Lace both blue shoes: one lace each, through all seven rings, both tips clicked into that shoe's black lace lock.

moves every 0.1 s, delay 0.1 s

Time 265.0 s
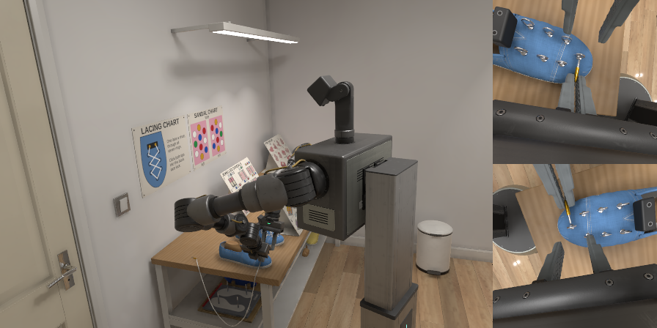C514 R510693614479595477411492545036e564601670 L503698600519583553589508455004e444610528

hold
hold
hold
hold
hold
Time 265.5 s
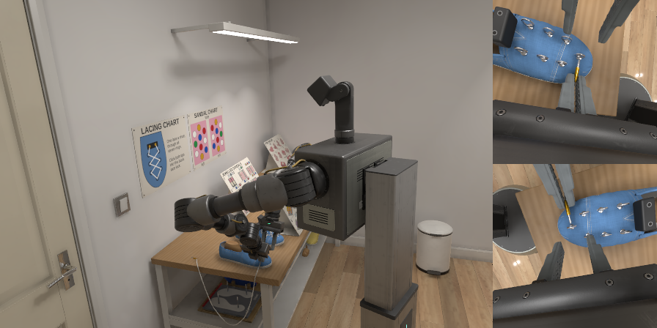C514 R510693614479595477411492545036e564601670 L503698600519583553589508455004e444610528

hold
hold
hold
hold
hold
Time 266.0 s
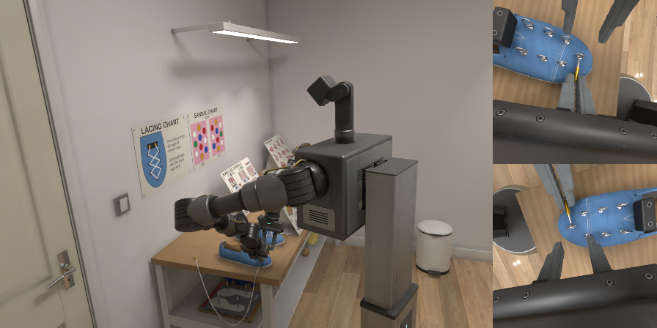C514 R510693614479595477411492545036e564601670 L503698600519583553589508455004e444610528

hold
hold
hold
hold
hold
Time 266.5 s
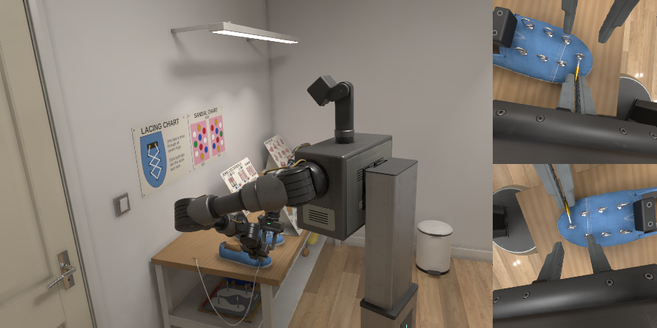C514 R510693614479595477411492545036e564601670 L503698600519583553589508455004e444610528

hold
hold
hold
R500500500500500500473 L500501501501499500500
L500503502502499500500
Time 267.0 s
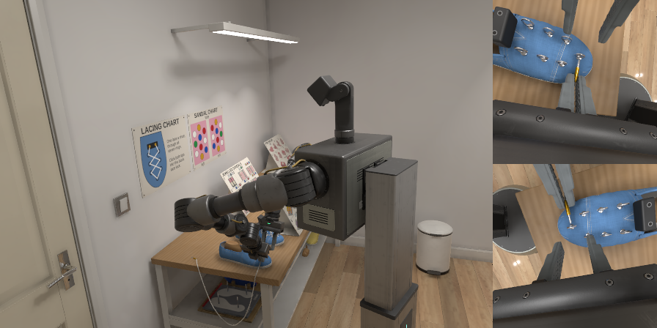C514 R510693614479595477411492545036e564601670 L503698600519583553589508455004e444610528

R499501499 L501502504501500500500
L503500506499501501500
R499503498 L504499507498501501500
R499504498 L504499507497500501500
R499506496 L504499507497500501500
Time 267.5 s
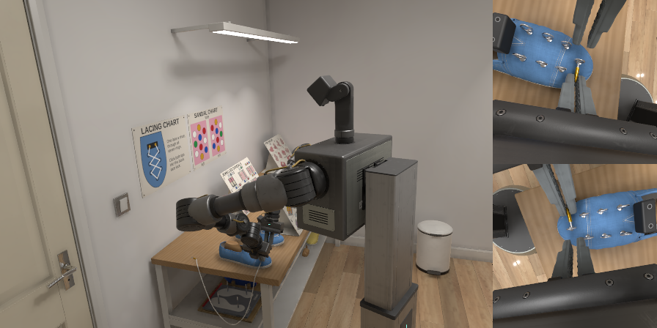C514 R510694613480595477411492545008e564602669 L504698602518583553589509455004e445611530

R498506495 L503499506497500502500
R498508495 L503500503
R498509497 L502500502498500501500
R498508498 L501500501
R498506498
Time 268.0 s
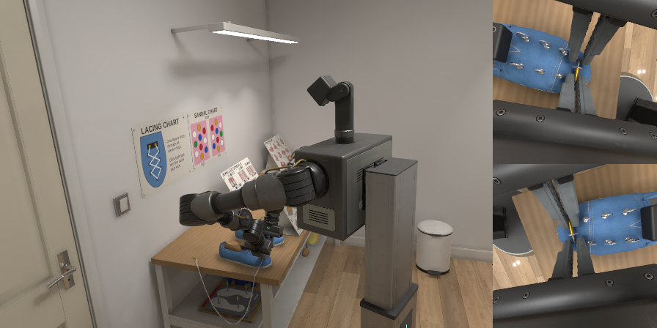C514 R509697612480595477411492545008e562605667 L505698604517585549589509455004e447609536

hold
R500501499500500500492
R500500500
hold
hold
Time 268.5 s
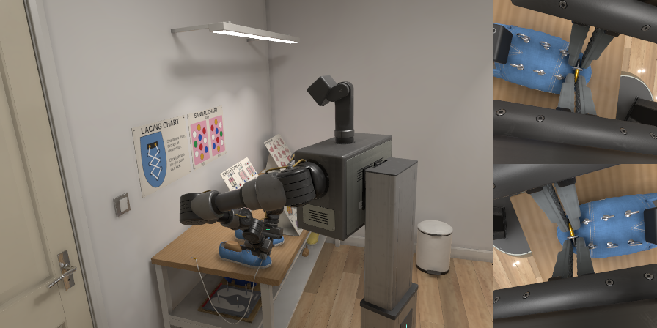C514 R509699611480595477411492545003e562606667 L505698605517585549589509455004e447609537

hold
hold
L500500500500500500510
L500500500500500500505
hold
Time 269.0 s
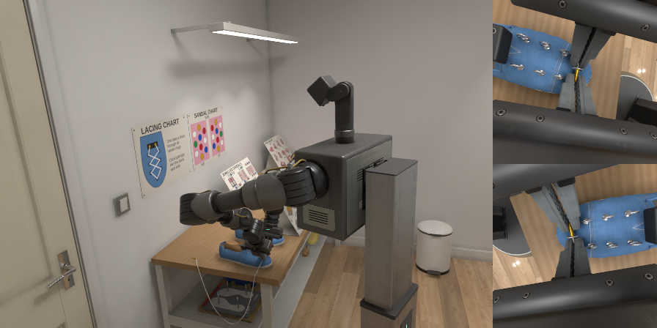C514 R509699611480595477411492545002e562606667 L505698605517585549589509455004e447609537

hold
hold
hold
hold
hold
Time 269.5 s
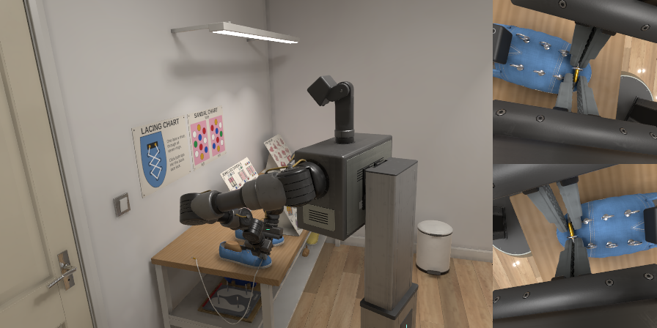C514 R509699611480595477411492545002e562606667 L505698605517585549589509455009e447609537

L500498499
R501500501 L499495497
R502501503500501501500 L498491495e496490498
R503501506 L498488493
R504501508500501500500 L500487495500500500504
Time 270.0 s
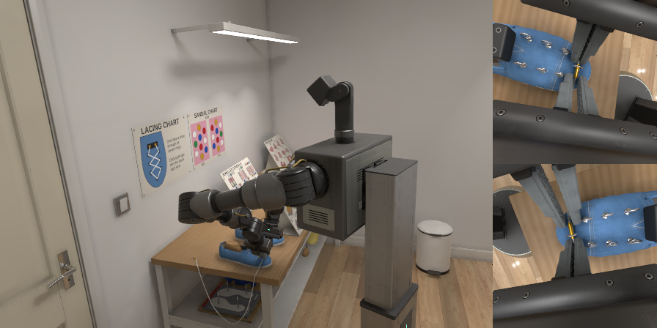C514 R509699612479595477412491546002e563606667 L505696603517585549589509455009e447607536

R505500510500501500500 L501488500
R505499510 L503491506
R505498508 L505494510
R505497506 L506496512499501500500
R505496505 L506496512
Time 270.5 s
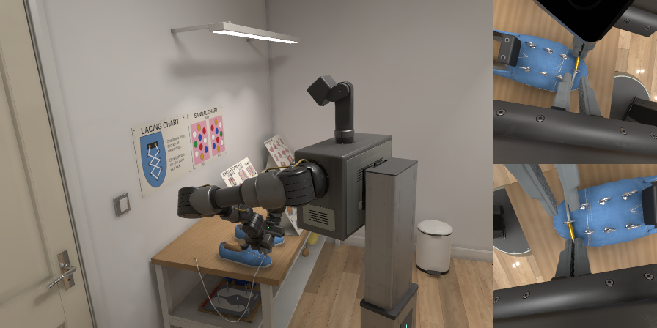C514 R511699616478595477412491547002e566606670 L506691605517585549589509455013e446603538

R504497505 L505496512
R504498507 L505496511
R504498507 L505497512
R502494505 L506499512499501501500
R501490503 L505504511
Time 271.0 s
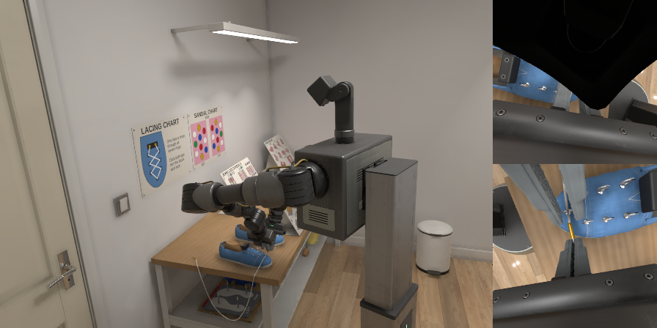C514 R513697619478595477412491547002e569605672 L508690610517586548588508454013e449602544

R500488502 L504509508
R499491502 L502510504
R499495500
L500502500500500500487
hold
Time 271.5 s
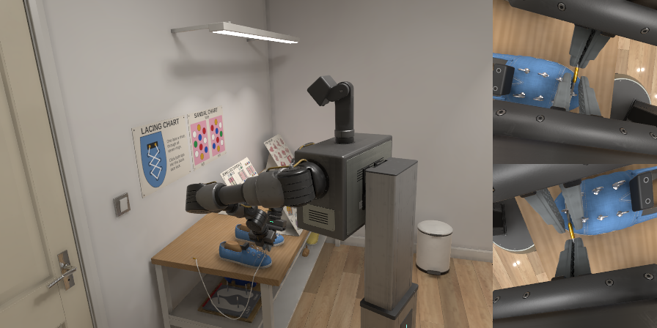C514 R513693620479595477412491547002e570602673 L510693614517586547588509453013e452604548

hold
hold
hold
hold
hold
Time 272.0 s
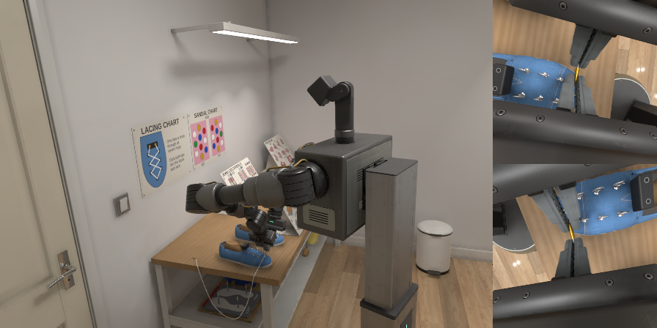C514 R513693620479595477412491547002e570602673 L510693614517586547588509453004e452604548

hold
hold
hold
hold
hold
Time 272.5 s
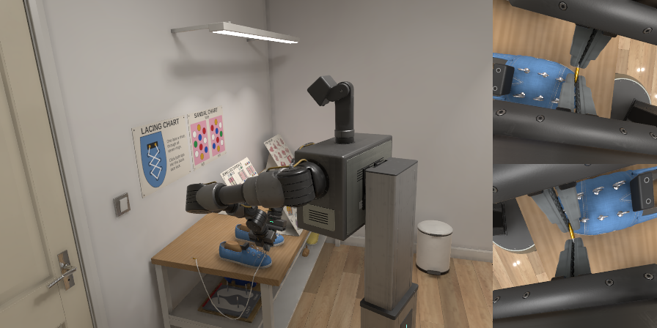C514 R513693620479595477412491547002e570602673 L510693614517586547588509453004e452604548

hold
hold
hold
hold
hold
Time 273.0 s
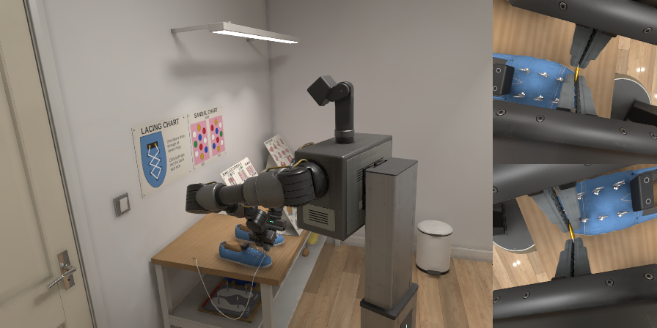C514 R513693620479595477412491547002e570602673 L510693614517586547588509453004e452604548

hold
hold
hold
R500500500500500500515
hold
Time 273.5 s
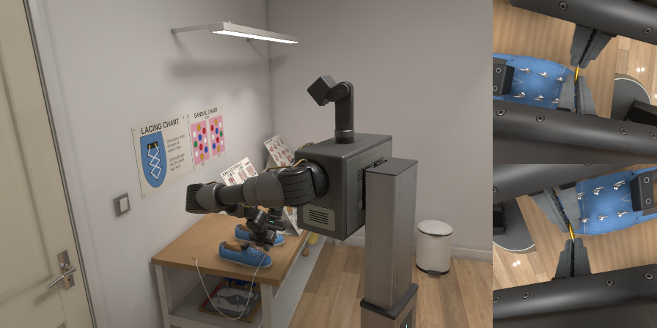C514 R513693620479595477412491547002e570602673 L510693614517586547588509453004e452604548

hold
hold
L500499500
R502498504 L497490499
R504496509499500501500 L495476497
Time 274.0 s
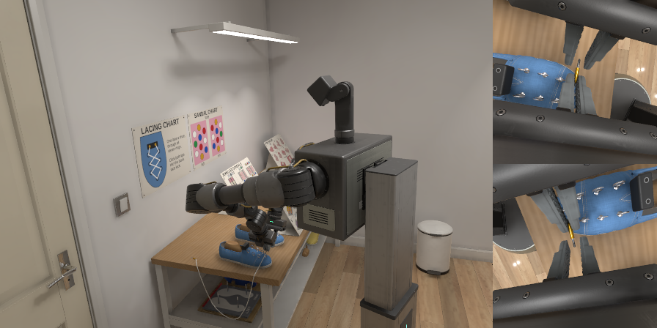C514 R513693620479595477412491547017e570602673 L510693614517586547588509453004e452604548

R505495514498501502500 L492460495e489464495
R505496516497501504519 L491450493e490456494
R503500517494501507500 L491444488497499501500e492445497
R501504518491501510500e538510516 L493440481494497503500e500435501
R499505518491502511500 L496437474490495505500e509424509
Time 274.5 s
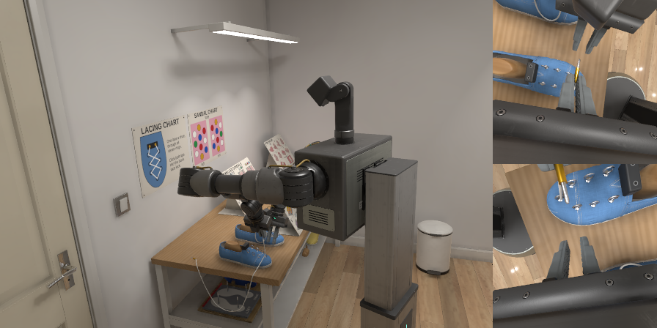C514 R515692627472592472413488548025e578602678 L506671610516587546588509454004e448587545

R499504517492502511500 L499435469487494506500e518415510
R499504512493501509500 L500435465484494507500
R499504509494501507500 L500433462484493507500
R498502506496501505500 L500433461484493507500
L499433461484492507500e534425480
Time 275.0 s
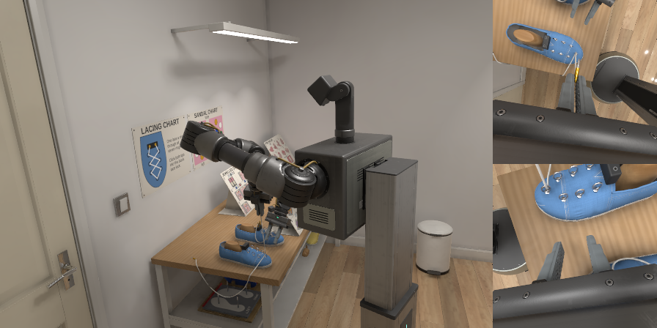C514 R514694633458583462417482552036e593607683 L505640594502596528592509461004e455549547

L499433462483493507500e535431474
L500434461483493507500e534439469
L501444454480491501500e520458465
L501460445476489492500e502480463
L500483442473487482500e480506466
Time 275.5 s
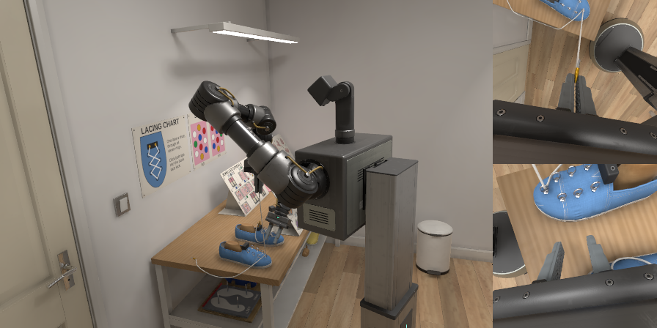C514 R515694634457582461417481553036e595608683 L505610574492600500596507471004e469518533

L498504443473486476500e464528471
L497523446476486472500e453547473
L498534448479487470500e450559470
L500546457487490473500e453565468
L501555467497493478500e462567468
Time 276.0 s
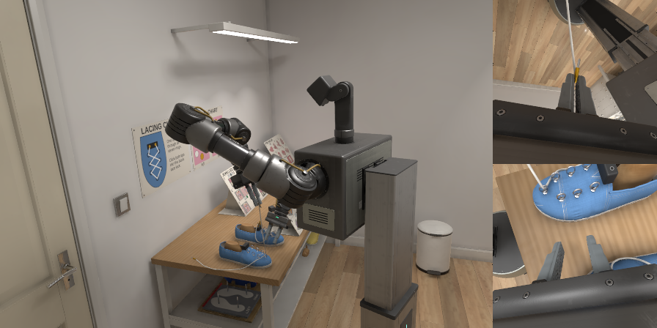C514 R514695634457582462417481553036e595608683 L503616548536586464592461498004e452532517

L501563479507496484500e470564469
L501567489515498489500e477561469
L500568496519499492500e484557471
L500569498521500494500e489557470
L497570503520500500500e492552478
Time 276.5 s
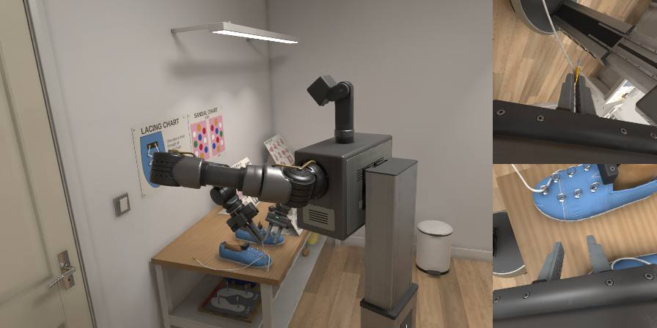C514 R514694634457582462417481553036e595608683 L503648540558579480580440493004e438563503

L495570509519500508500e496548491
Re501500500 L491568519517501518500e498540512
L488566529516501527500e500536533
L488557541512499532500
L491544551508496531500
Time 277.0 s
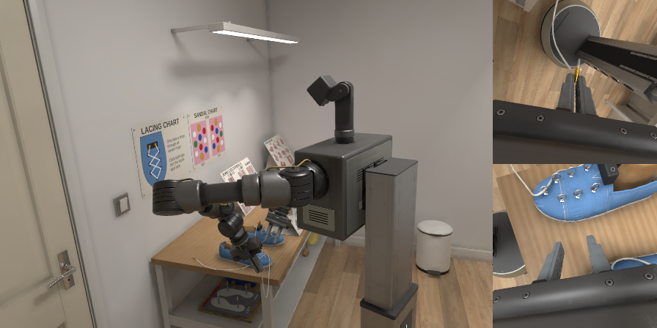C514 R514694633457582462417481553036e595609683 L500681547538593503590464477005e436585504

L497527559503493527500
L503513563500491521500
L507503564497490517500
L508499564496489515500e551488588
L508499562496489515500e555489578
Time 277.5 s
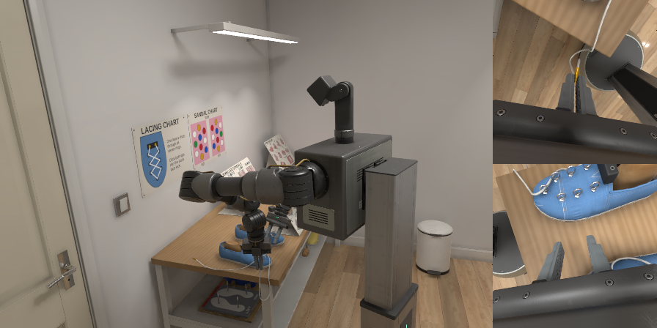C514 R514695634457582462417481553036e595609683 L500692572503600507599498487005e448592546

L508499560496490514500e555492565
L507499554497492511500e549497549
L506500546498495507500e538498534
L505500536
L504501528
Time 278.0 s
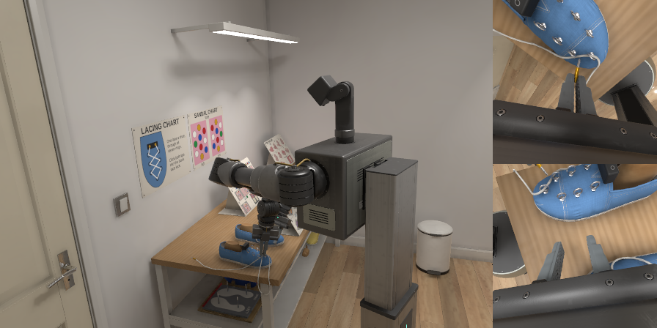C514 R514694634457582462417481553036e595609683 L504692601482598500598518501005e473589575

L502500517
hold
L500500502
hold
hold
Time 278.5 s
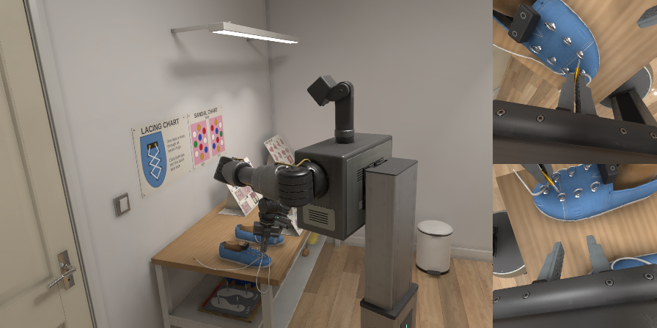C514 R514694634457582462417481553036e595609683 L505692607482598500598518501005e477589578

hold
hold
hold
hold
hold
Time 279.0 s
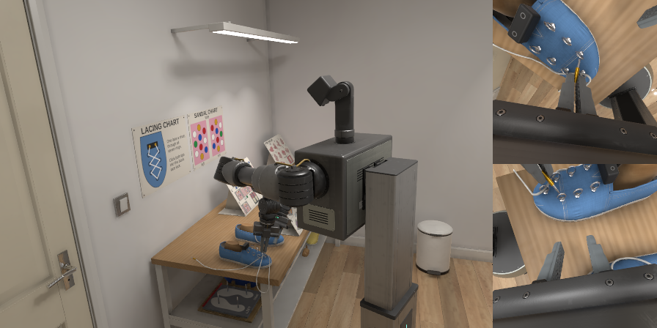C514 R514694634457582462417481553036e595609683 L505692607482598500598518501005e477589578

hold
hold
hold
hold
hold
R500500499500500500473 L497502498500507501500
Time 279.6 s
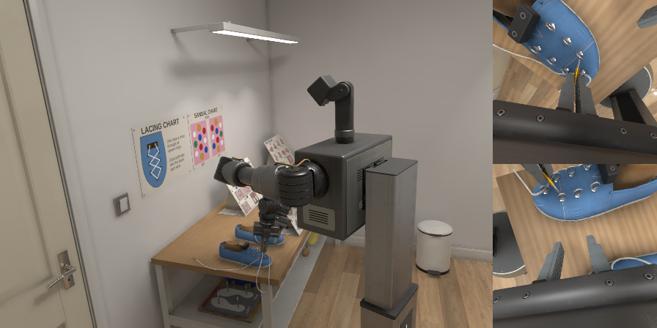C514 R514694634457582462417481553036e595609683 L505692607482598500598518501005e477589578

L495504497500513501500
L496504499500511500500
R499500499 L497503502500506500500
R498501496 L498503504499508500500
R497501493 L497503506499514501500
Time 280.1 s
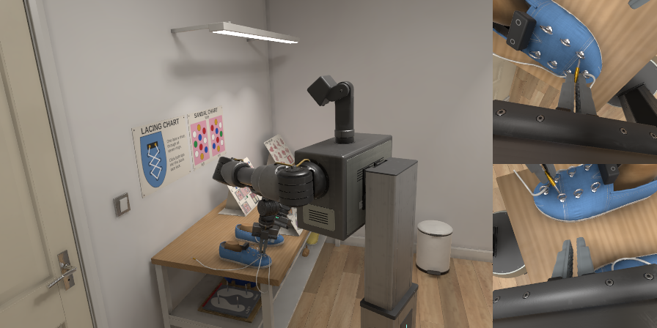C514 R514694633457582462417481553008e595609683 L504693607482598502598518489005e476589578

R494502488 L496504508502519501500
R491503483 L496505508506522499500
R487505475 L497507507511523496500
R485505470 L497506506515521493500
R486507473 L498504505514516493500
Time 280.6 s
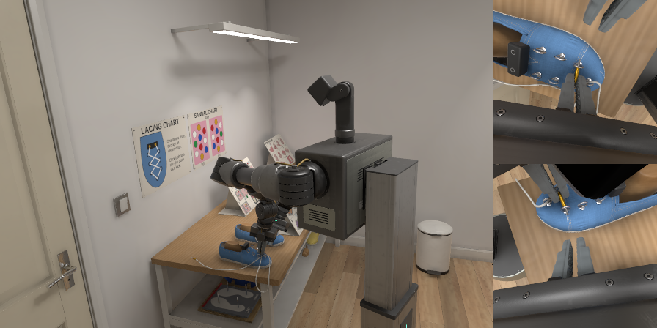C514 R511696627457582461417481553008e590611680 L502696611485598513590519460005e473589575

R489508481e482506490 L499502503511511494500
R494507490e488504493
R497505496 L501501501502502499500
L501500501
R500501500500499500492
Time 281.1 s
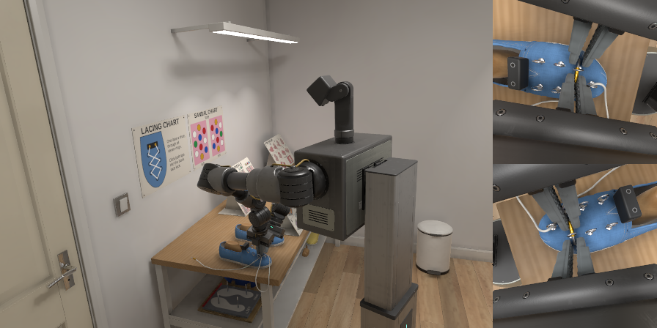C514 R506699618457582462417481552008e583615676 L502697612496595530583519448005e463591566

hold
R499500499500500500500
R500500499
hold
hold
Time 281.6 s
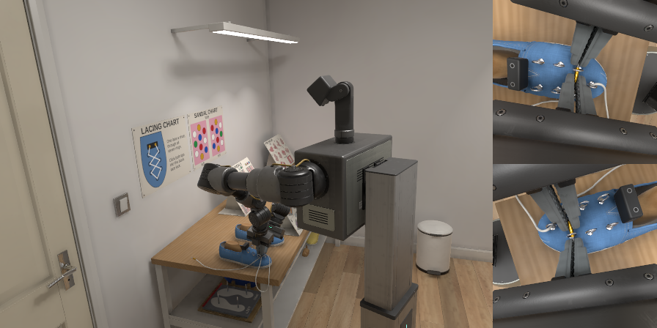C514 R505699618457582461417481552002e582615676 L502697612496596529583519448005e463591566

L500500500500500500510
L500500500500500500505
hold
hold
hold
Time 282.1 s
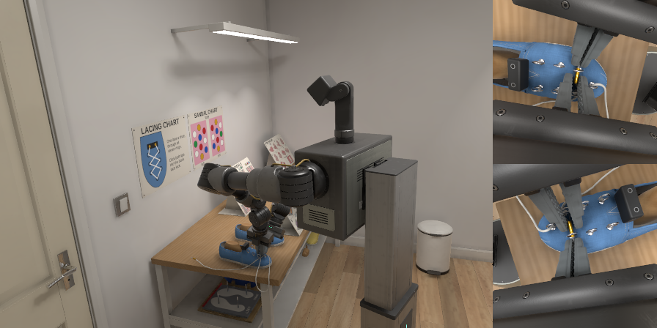C514 R506699618457582461417481552002e582615676 L502697612496596529583519448010e463591566

hold
L500498499501500499500
R501500501501500499500 L500494498503501498500
R502501503503499498500 L500490496505501497500
R503501505505499497500 L500486495507501496500
R503501507506499497500 L501486497506501496503
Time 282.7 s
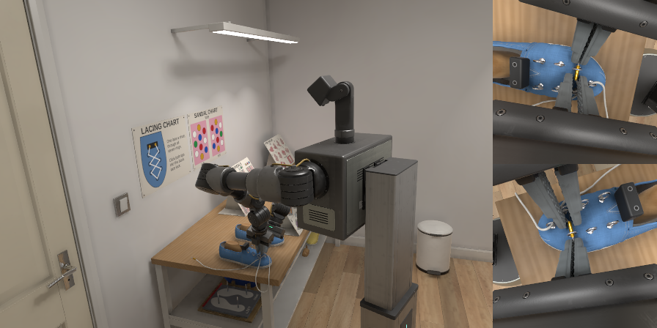C514 R506700619458583462416481552002e582614676 L502695612498595532583519448009e461591563

R504501509507499496500 L501488500504501498500
R504501509505499497500 L503493505502500499500
R504501508 L503497508
R502500506 L504500509501499499500e503499505
R500499505 L504501509
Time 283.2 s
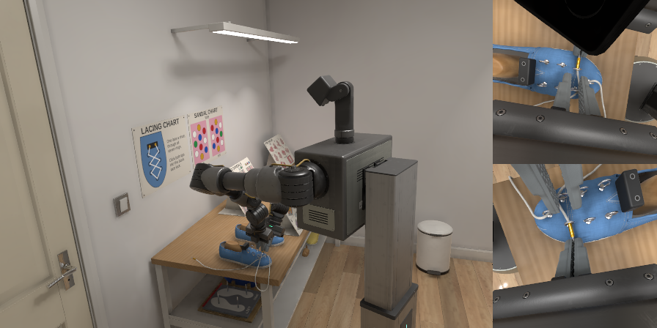C514 R508700623463587469415481549002e580611676 L503690612502592538584519449012e457589560

R500498504 L503501508
R500499504 L503500508501499500500
R501499505 L503500508
R503501507 L504501509
R504499506501500500500 L503502509501500499500
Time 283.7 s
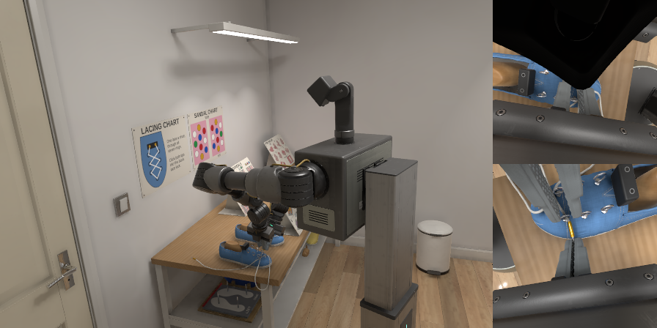C514 R508700625463587469415481549002e581611677 L504691616502592540585519450012e459589562

R503496504 L503504509501499499500
R501492502 L502507508
R501491501501500499500 L502511506
R502493501 L500511503
R501496500
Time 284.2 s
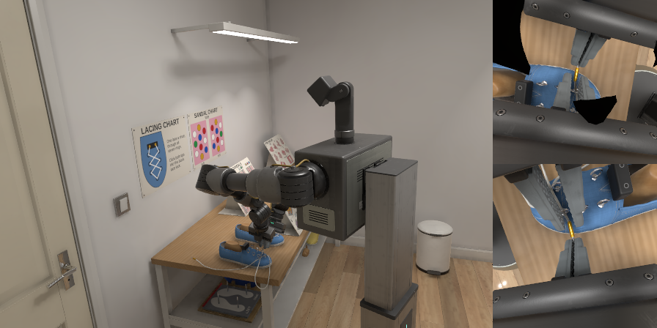C514 R509698627463588470415481549002e582609678 L506694621503591541585519451012e462592564

L500501500500500500487
hold
hold
hold
hold
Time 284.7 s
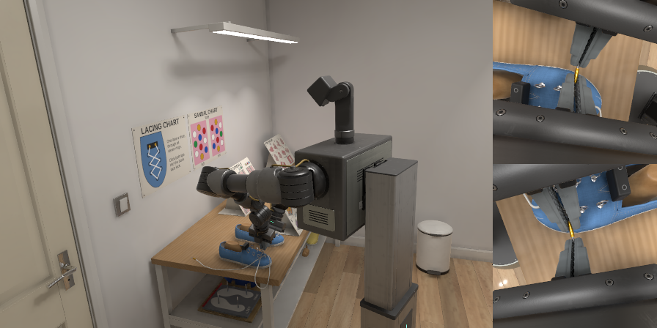C514 R509697627463588470415481548002e582608678 L506695621503591540585519451005e462594564

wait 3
R500500500500500500515
hold
hold
L500500500
hold
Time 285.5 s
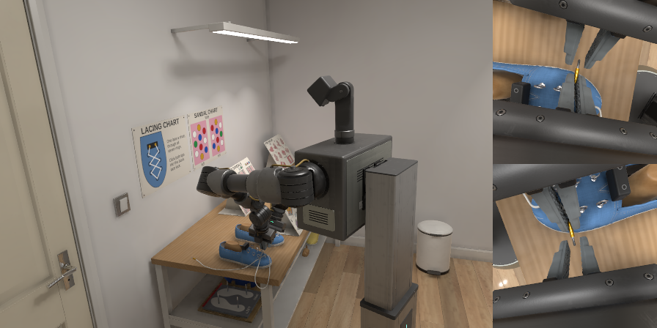C514 R509697627463588470415481548017e582608678 L506695621503591540585519451005e462594564

hold
R502497505 L500496499
R505492514 L499490497
R495487517498497499500 L499484496
R473485510494492497500e477483493 L499482495500500499500
R452485501492488495500 L498481495
R442486496491486494500 L497481495
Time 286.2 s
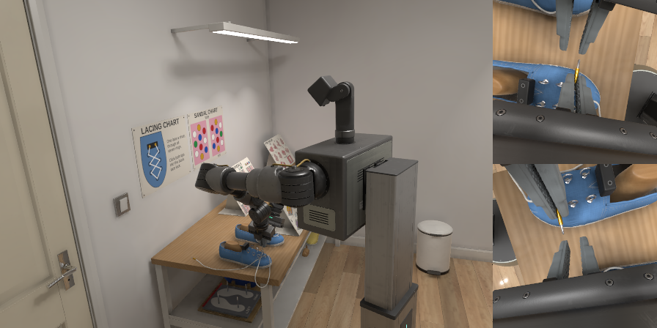C514 R507693632466588466412484545017e581604679 L506690620503591540585519451005e460590563

R443487495492487494500 L497483494500500499500
R448487495492488495500 L498483495
R452488495493489496500e438491438 L500482496500500499500
R458494490494491497500e444499433 L499478495
R465500486496494498500e457511435 L498472492500500498500
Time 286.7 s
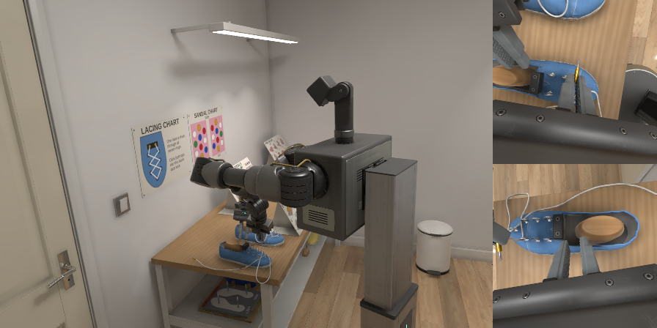C514 R481686630483583447404498527017e550599658 L504681617504591541586518452005e458583561

R479508487e476519454 L495461489500499497500
R491511493 L494450488499499496500e491455480
R499509499 L493441487499499496500
L493435486499499496500
L491432484499499495500
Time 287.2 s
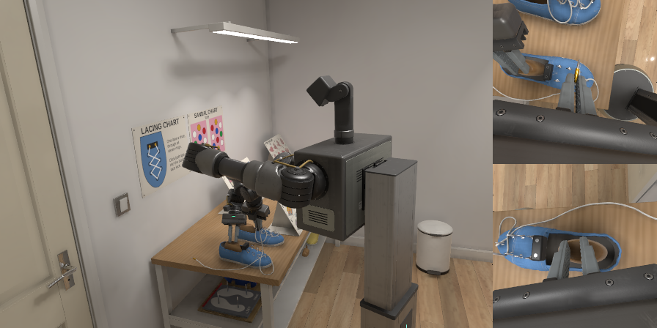C514 R471688626488582444402500521017e538604638 L502661612508591541587513452005e454566553

R501504501501500500500 L489432483499499494500e493451456
L489433483499500494500e496455454
L490433485500500494500e499458452
L491437486499499494500
L492444488499499495500
